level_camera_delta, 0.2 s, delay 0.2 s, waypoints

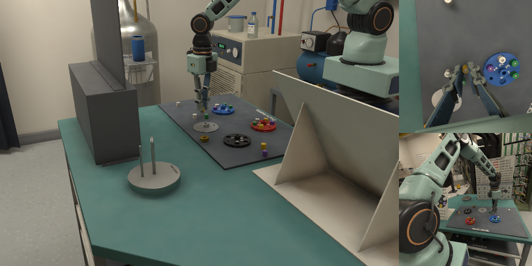R 8 422 1193, 0 100 1, 68 0 73, 13. Base. Camera 470, 0 41 91, 100 0 0

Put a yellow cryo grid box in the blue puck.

R567472510499531500495 B500501500
